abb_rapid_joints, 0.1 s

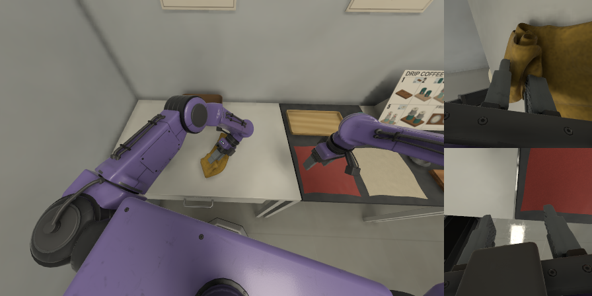R joints 136 47 32 114 -48 -72 36, 461 -252 959, 0 0 -100, 50 -87 0, 64. L joints 97 -9 22 62 7 -118 -51, 415 158 837, -65 50 -57, 44 -36 -82, 22. Torso joints 773. Base. Head 17 58. Camera 117 19 1474, 51 16 -85, 29 -96 0
T_ROB_R: MoveAbsJ [135.8,46.7,32.1,114.0,-48.4,-71.9,35.9], vmax, fine, tool0;
T_ROB_R: g_MoveTo 64.4;
T_ROB_L: MoveAbsJ [96.9,-9.4,22.1,61.8,6.8,-117.5,-50.6], vmax, fine, tool0;
T_ROB_L: g_MoveTo 21.8;
Set_torso [772.8];
Set_base [0.0,0.0,0.0];
Set_head [17.0,58.0];

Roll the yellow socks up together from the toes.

T_ROB_R: MoveAbsJ [135.7,46.7,32.2,114.0,-48.3,-71.9,35.9], vmax, fine, tool0;
T_ROB_L: MoveAbsJ [96.3,-10.4,21.7,59.4,8.9,-120.5,-49.3], vmax, fine, tool0;
T_ROB_L: g_MoveTo 28.8;
Set_base [0.1,0.0,0.0];
Set_head [16.9,58.0];
